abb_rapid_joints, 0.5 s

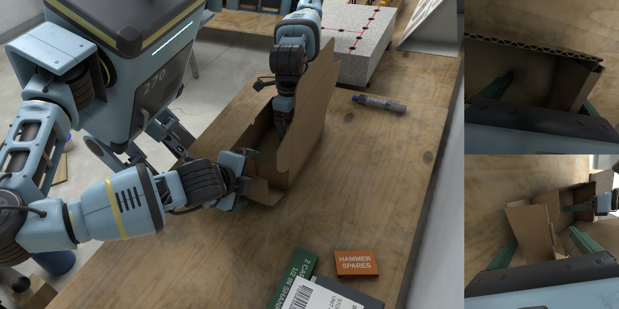R joints 102 67 -85 118 113 -49 39, 439 -177 67, 3 72 -69, 2 69 72, 104. L joints 107 28 -89 112 74 -89 78, 448 78 15, 7 0 -100, 10 100 0, 109. Torso joints 368. Base. Camera 726 -613 658, -42 58 -70, 87 47 -14
T_ROB_R: MoveAbsJ [101.8,67.0,-84.6,118.3,112.5,-48.8,38.9], vmax, fine, tool0;
T_ROB_R: g_MoveTo 104.0;
T_ROB_L: MoveAbsJ [107.1,27.8,-89.0,111.6,73.8,-88.9,78.2], vmax, fine, tool0;
T_ROB_L: g_MoveTo 109.0;
Set_torso [368.0];
Set_base [0.0,0.0,0.0];

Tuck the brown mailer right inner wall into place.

T_ROB_R: MoveAbsJ [105.9,63.8,-83.3,120.3,116.1,-46.3,44.0], vmax, fine, tool0;
T_ROB_L: MoveAbsJ [107.1,26.5,-90.5,110.7,72.8,-90.1,78.8], vmax, fine, tool0;
T_ROB_L: g_MoveTo 109.7;
Set_torso [366.3];
